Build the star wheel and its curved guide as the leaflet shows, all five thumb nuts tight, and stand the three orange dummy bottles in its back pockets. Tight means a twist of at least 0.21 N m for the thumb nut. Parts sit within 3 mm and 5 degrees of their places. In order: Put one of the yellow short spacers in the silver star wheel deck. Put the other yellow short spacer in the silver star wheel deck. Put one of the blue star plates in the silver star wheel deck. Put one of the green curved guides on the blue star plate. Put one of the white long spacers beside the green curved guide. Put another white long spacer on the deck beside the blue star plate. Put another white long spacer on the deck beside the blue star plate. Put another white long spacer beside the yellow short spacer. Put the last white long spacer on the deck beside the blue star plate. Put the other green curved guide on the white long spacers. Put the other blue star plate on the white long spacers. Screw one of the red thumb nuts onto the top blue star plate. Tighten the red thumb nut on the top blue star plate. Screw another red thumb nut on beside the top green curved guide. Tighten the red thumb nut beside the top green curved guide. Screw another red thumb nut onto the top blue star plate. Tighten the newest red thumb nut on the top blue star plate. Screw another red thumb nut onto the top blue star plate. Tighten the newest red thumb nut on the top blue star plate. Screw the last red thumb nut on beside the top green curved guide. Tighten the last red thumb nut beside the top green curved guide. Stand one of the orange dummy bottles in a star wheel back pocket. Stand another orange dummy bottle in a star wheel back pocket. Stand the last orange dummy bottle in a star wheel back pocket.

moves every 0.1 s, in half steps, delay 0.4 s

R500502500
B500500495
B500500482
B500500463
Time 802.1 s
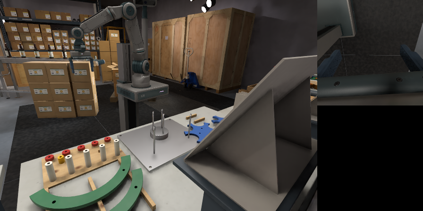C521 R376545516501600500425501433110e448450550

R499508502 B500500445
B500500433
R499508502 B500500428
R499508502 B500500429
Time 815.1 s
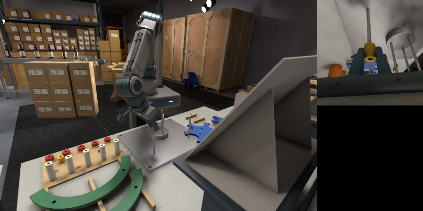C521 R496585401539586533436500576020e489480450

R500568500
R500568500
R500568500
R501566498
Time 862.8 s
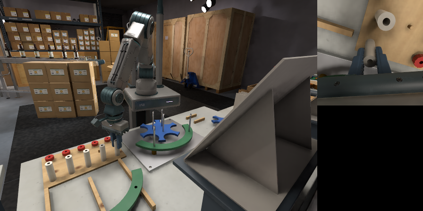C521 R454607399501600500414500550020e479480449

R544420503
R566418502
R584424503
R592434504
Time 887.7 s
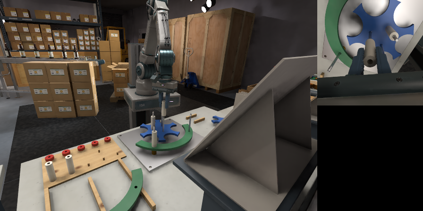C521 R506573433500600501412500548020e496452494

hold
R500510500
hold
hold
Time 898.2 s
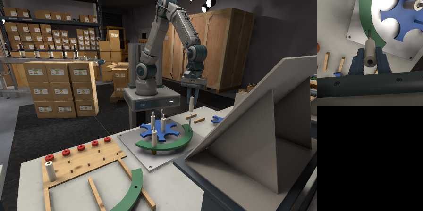C521 R541568434499600501412499548020e509455495

hold
R500510500498500499500
R500514500
R500518500
R498520499
R500520500
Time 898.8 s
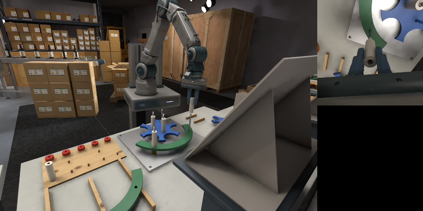C521 R541569434500600501412499548020e509455494

R500518500
R500518500
R500518500
R500520500
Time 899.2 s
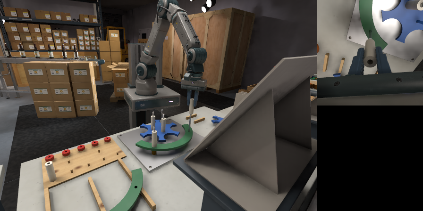C521 R541570434500600501412500547020e510456494

R500520500
R498520499
R498518499
R499518502
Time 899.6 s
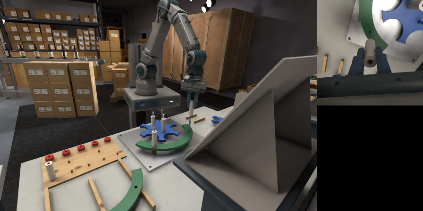C521 R541573434500600500412500548020e511456493

R499518502
R500516500
hold
hold
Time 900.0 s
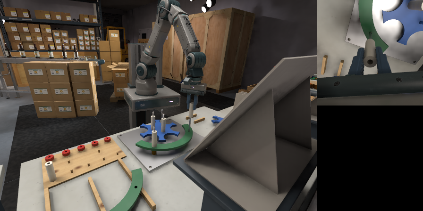C521 R541575434500600500412500548020e512457492

hold
R500518500
R500534500
R500554500
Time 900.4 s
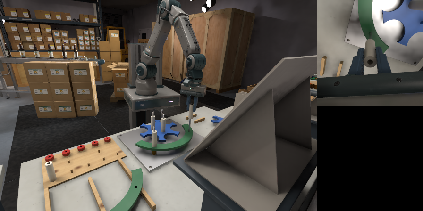C521 R541577434500600501412500548020e513458491

R500566500e530524476
R500572500
R500570500
R500558500
R500544500
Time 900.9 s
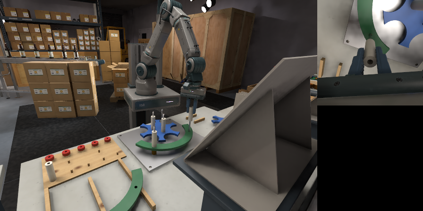C521 R541581434500600501412500548020e515460489

R499526502
R499514502
hold
R500508500
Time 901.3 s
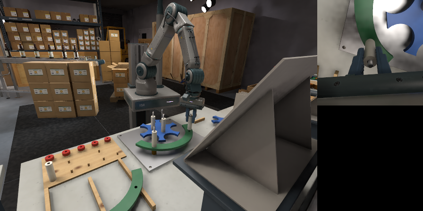C521 R541594434500600501412500548020e520465483

hold
R500508500500500500518
hold
hold
hold
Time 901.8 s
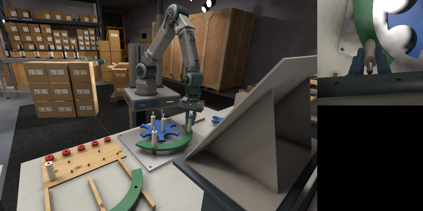C521 R540596434500600501412500548020e521466481

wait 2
R500496500
R500484500
R500462500
R498446499500500500506
R489428495
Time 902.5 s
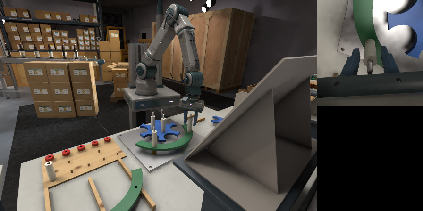C521 R541596434500600500412500548038e521466481

R476420490
R450426475
R424442459
R399470446
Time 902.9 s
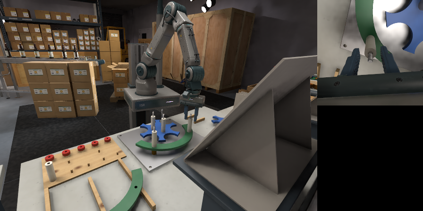C521 R541588434500600500412500548044e518462486

R389494440
R385514438
R385524438
R383526438
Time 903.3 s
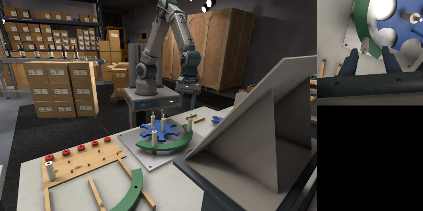C521 R532572429500600500412500548044e508456491

R383526438
R385526438
R387528439
R385528438
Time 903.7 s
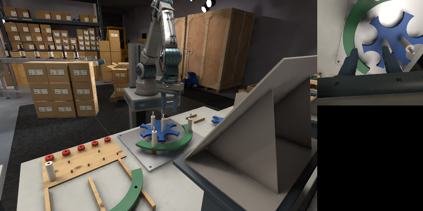C521 R509571417501600501412500548044e501457484

R383528438
R384526440
R384526440
R387526439
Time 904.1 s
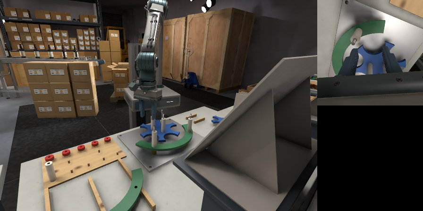C521 R486575405501600501412500548044e495462472

R385528438
R385528438
R385526438
R387526439
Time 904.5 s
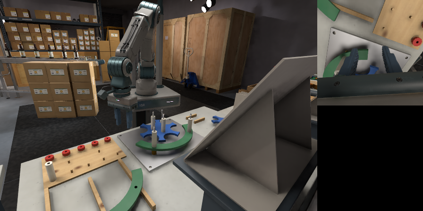C521 R462579393501600501412501547044e485469460

R387528439
R387534439
R390538441
R404544449
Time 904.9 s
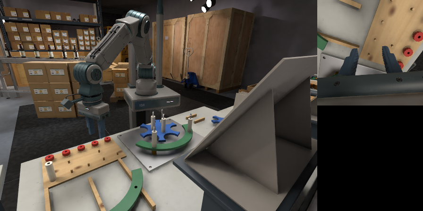C521 R439583380501600501412501548044e472481449

R422548458
R453546473
R478540486
R496524494
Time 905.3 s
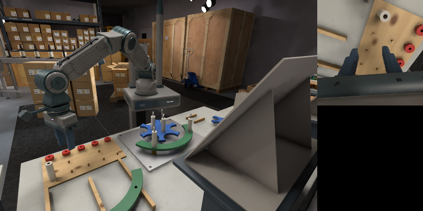C521 R416588368502600501412501547044e456499440

R499514497
hold
hold
hold
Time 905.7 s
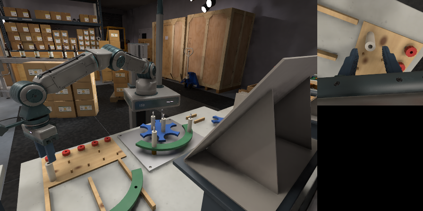C521 R404596362502600501412501548044e446516436

R502518501502498501500
R499532502
R500548500
R500554500
R502552501
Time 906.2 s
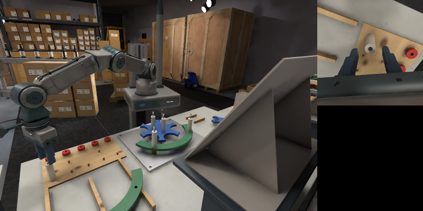C521 R404596362501600500412501548044e446517436

R500540500
R500526500
hold
hold
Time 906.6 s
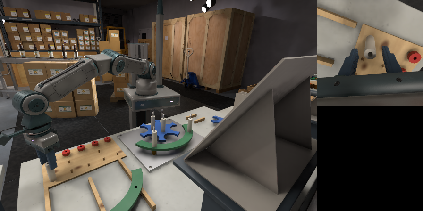C521 R404603362501600501412500547044e446521435

R500506500500500500460
R500506500500500500460
R500508500500500500460
R500508500500500500480
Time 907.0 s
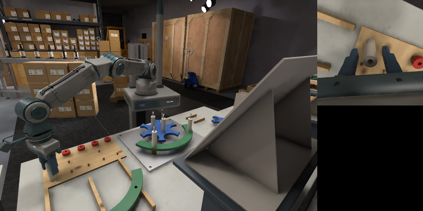C521 R404608362501600501412501547044e446523435

hold
hold
R500498500
R500486500
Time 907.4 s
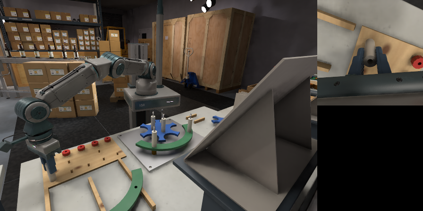C521 R404608362501600501412500547020e446523435

R500470500
R503460503
R513454514
R530454528e542418513
R556456547
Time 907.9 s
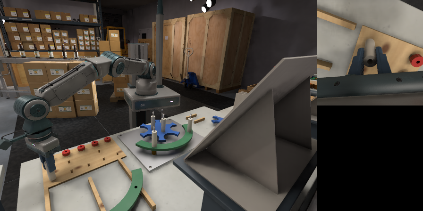C521 R404605362501600501412501547020e446522435

R575460564
R587464576
R592470580
R594474581
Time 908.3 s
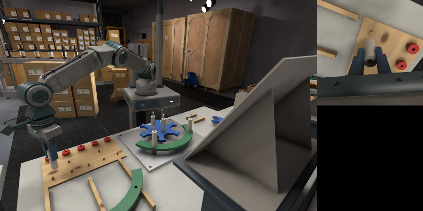C521 R408595366501600501412501547020e449511437

R596476582
R594476581
R594478581
R594478581
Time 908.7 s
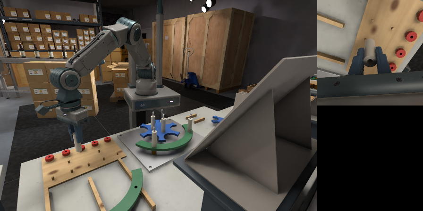C521 R426586381501600500412500547020e464488445

R596476582
R594476581
R594476581
R595478579
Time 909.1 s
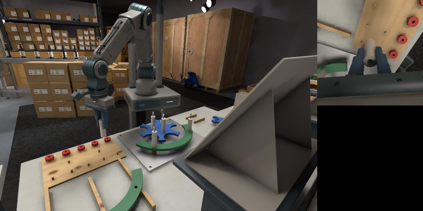C521 R445580397501600501412500547020e476471458

R595476579
R594476581
R594476581
R596480582
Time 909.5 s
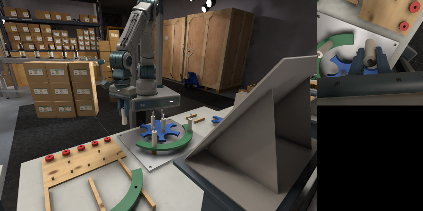C521 R464573413500600501412500547020e485459474

R597482580
R591490577
R583500570
R564518553
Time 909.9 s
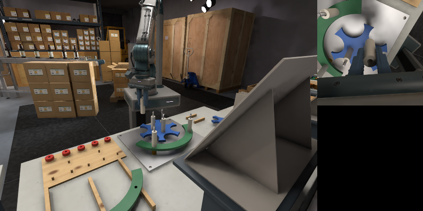C521 R483567430500600501412500547020e488451492

R542532535
R519532517
R507524505
hold
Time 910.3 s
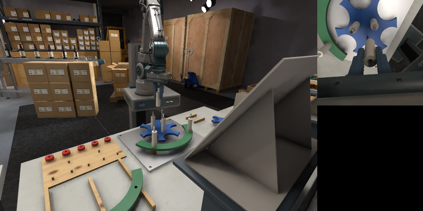C521 R501564445500600501412499547020e486447507

hold
R500508500
hold
hold
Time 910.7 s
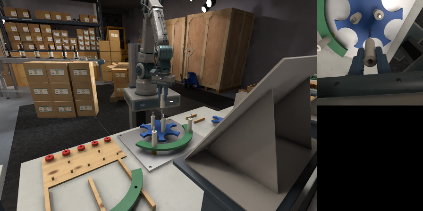C521 R505568448500600502412499547020e487447507

hold
R500512500
R500516500
R500520500
R500520500
R500520500
R500518500
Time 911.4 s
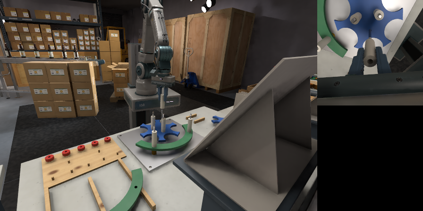C521 R505569448500600501412499547020e487448506

R500518500
R500520500
R500520500
R500520500
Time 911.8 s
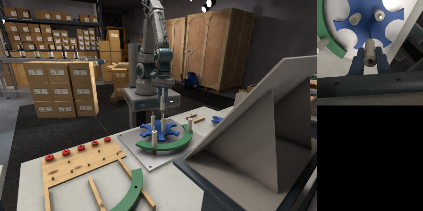C521 R505571448500600502412499547020e489448504

R500518500
R500518500
R500518500
R500518500
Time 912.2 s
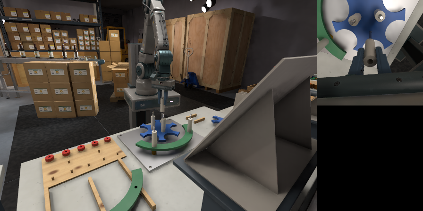C521 R505574448500600502412499547020e490449502

R500502500
hold
hold
hold
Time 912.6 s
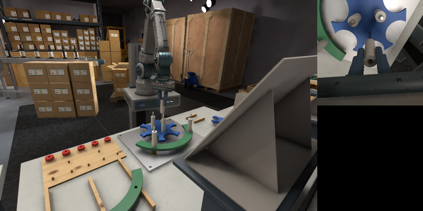C521 R505575448500600501412499547020e491449501

hold
hold
hold
R498508499
hold
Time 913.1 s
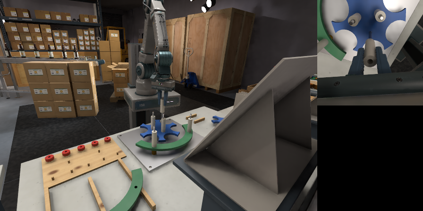C521 R505575448500600501412499547020e491449502

R498512499
R500514500
R500516500
R500514500
R499512502498500499500
hold
R500508500
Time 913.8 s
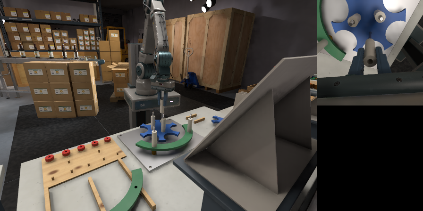C521 R505575448500600501412499547020e491449501

hold
hold
hold
R497520501
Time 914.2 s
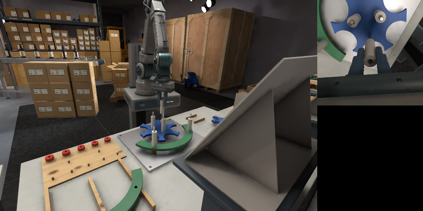C521 R505576448500600501412500547020e491449501

R500534500502500501500
R500554500
R500566500
R499572502
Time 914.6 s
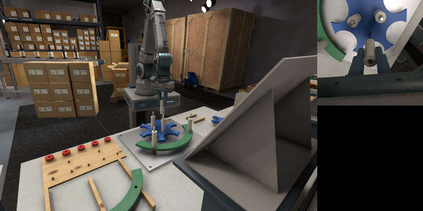C521 R505576448500600501412500547020e491449501

R500570500
R500560500
R500546500
R500526500
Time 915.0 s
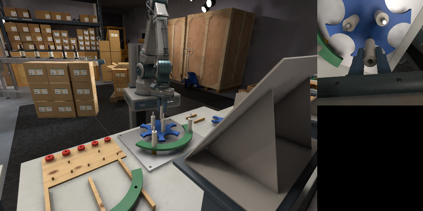C521 R505586448500600502412499547020e496452493

hold
hold
R500508500500500500518
hold
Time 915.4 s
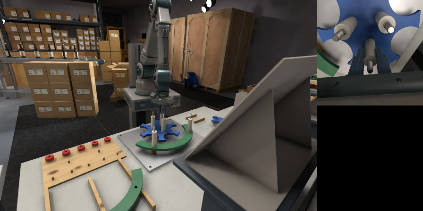C521 R505596448500600502412499547020e500457483

hold
hold
hold
hold
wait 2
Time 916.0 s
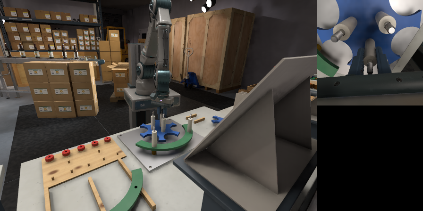C521 R505596448500600502412499547020e500457482

R498496499
R498484499
R499462502
R500446500499500502522
R498428490
R493422475497500501500
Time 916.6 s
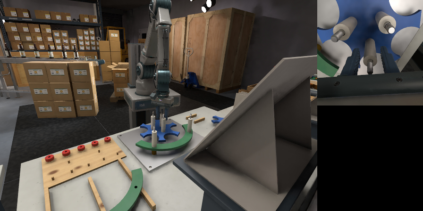C521 R505595448500600502412499547038e500457483

R486434446495498502500
R479454415
R473484389496496505500
R470510375494496504500
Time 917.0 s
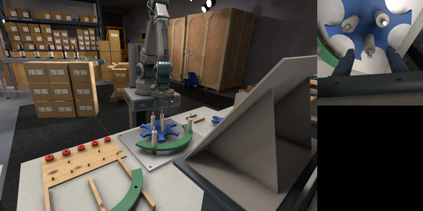C521 R505584447499600501412499547060e496452494

R469528372
R469538372495498502500
R469542372492496503500
R471544373492496503500
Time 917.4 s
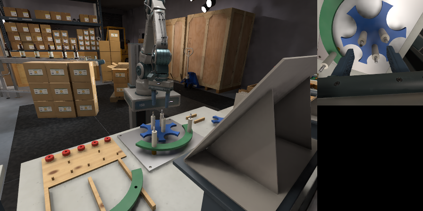C521 R501572432498600498411499545060e493451495

R471542373492496503500
R469544372493498501500
R469544372493498501500
R471544373493496501500
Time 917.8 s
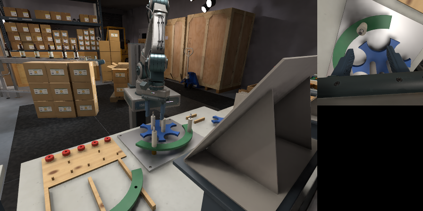C521 R495577406496600494410499543060e497460475

R471546373490496502500
R472550375490496502500
R473560378493496501500
R476570386493496501500
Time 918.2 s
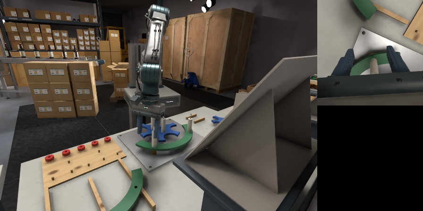C521 R488584381495599491409499542060e497474457

R480580409493498501500
R486580435493498501500
R493568465
R498552484496498500500
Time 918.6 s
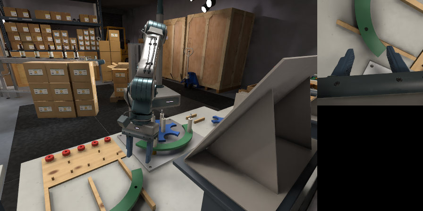C521 R482592356494599486408500539060e493493441

R500530494
hold
hold
hold
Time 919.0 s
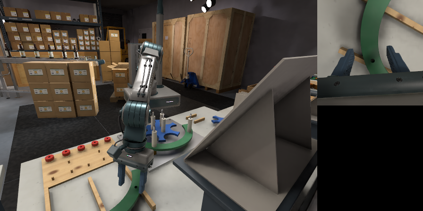C521 R479606342493598483407500538060e489512432

R501518503
R501530503
R500538500
R501534498
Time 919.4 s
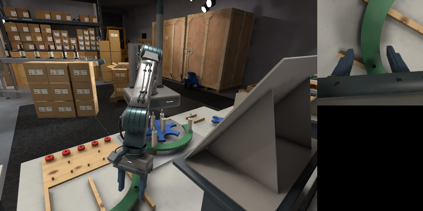C521 R479609341493598482407500537060e489514431

R500524500
R499514502
hold
R500508500500500500460
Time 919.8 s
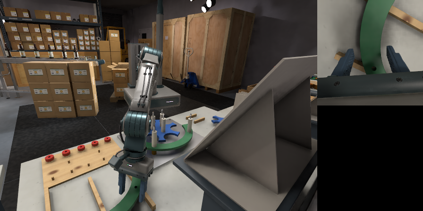C521 R479613341493598481407500537060e489516431

R500508500500500500460
R500508500500500500460
hold
hold
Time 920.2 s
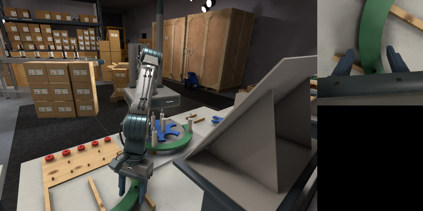C521 R479614341493598482407500537055e489517431

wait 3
R500490500
R502470501
R508444506
R517432516
